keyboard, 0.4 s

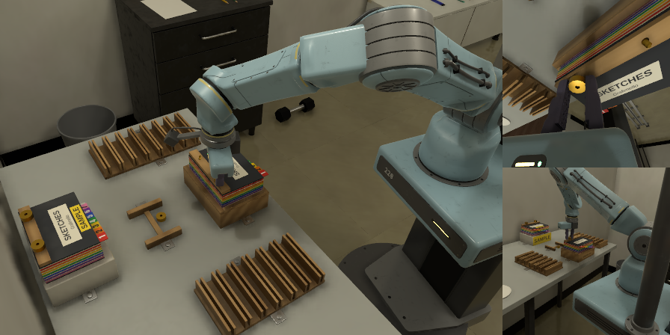R -41 632 676, 0 100 0, -17 0 98, 20. Base. Camera 1507, 3 67 74, 100 -5 0

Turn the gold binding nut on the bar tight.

> d3 e17 x8
